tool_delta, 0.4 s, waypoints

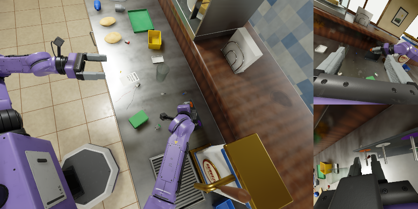R 232 655 237, 37 68 63, 27 57 -78, 26. L -147 518 341, 99 7 9, 11 -28 -95, 94. Base. Camera 773, 12 93 35, 99 -12 0

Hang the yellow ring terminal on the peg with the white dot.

R503500477 L500500500 B500500500
